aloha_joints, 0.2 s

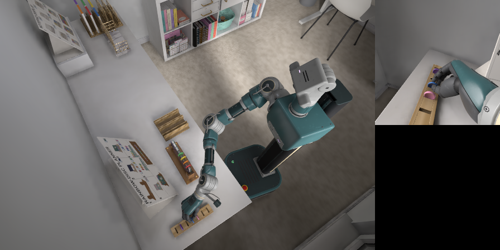R joints 52 5 -70 80 15 -52 73, 603 224 798, 14 43 -89, 96 15 22, 3, tips 15 37 124, 24 55 125, 7 54 126, -10 40 66, -22 39 59. Torso joints 628. Base. Camera 633 310 1990, -13 -44 -89, -95 32 -1
[0.910, 0.080, -1.229, 1.389, 0.255, -0.913, 1.275, 0.03, 0.015, 0.037, 0.124, 0.024, 0.055, 0.125, 0.007, 0.054, 0.126, -0.010, 0.040, 0.066, -0.022, 0.039, 0.059, 0.628, 0.000, 0.000, 0.000]

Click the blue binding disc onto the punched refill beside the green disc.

[0.910, 0.080, -1.229, 1.388, 0.255, -0.913, 1.275, 0.00, 0.015, 0.040, 0.123, 0.023, 0.053, 0.125, 0.006, 0.052, 0.125, -0.010, 0.040, 0.066, -0.022, 0.039, 0.059, 0.628, 0.000, 0.000, 0.000]
